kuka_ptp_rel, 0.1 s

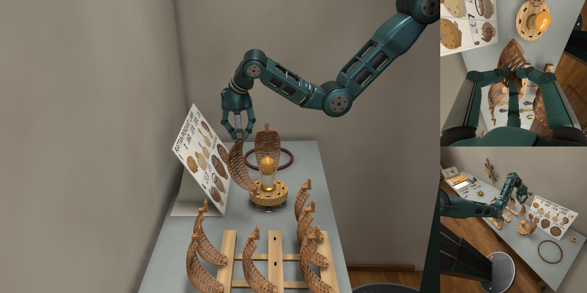R joints -47 37 90 -22 -95 -150, 456 349 306, -4 -1 -100, -99 -16 4, 14, tips 0 -18 152, 12 7 152, -12 7 152. Torso joints 831. Base. Camera -319 1245 855, 62 -65 -44, -74 -67 -7

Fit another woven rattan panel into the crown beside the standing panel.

PTP_REL {A1 3.17, A2 0.58, A3 -1.35, A4 0.32, A5 0.75, A6 -0.28}
GRIP(0.0)
